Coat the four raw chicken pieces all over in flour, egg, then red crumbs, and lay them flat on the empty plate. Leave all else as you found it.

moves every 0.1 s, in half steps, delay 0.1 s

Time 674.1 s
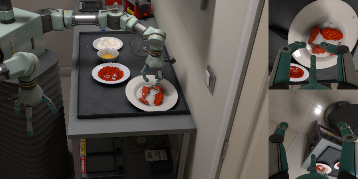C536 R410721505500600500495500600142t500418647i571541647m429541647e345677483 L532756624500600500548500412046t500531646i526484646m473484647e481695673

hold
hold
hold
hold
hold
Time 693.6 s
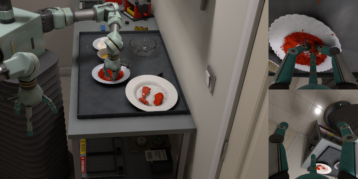C536 R410721505500600500495500600142t500418647i571541647m429541647e345677483 L478770649496598520520520404014t500516648i512491647m488492648e472701707

hold
hold
hold
hold
hold
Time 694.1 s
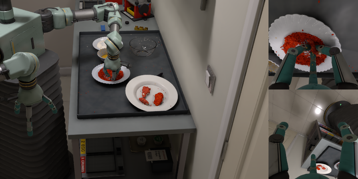C536 R410721505500600500495500600142t500418647i571541647m429541647e345677483 L478770649496598520520520404014t500516648i512491647m488492648e472701707

hold
hold
hold
hold
hold
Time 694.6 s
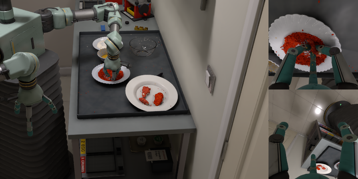C536 R410721505500600500495500600142t500418647i571541647m429541647e345677483 L478770649496598520520520404014t500516648i512491647m488492648e472701707

hold
hold
hold
hold
hold
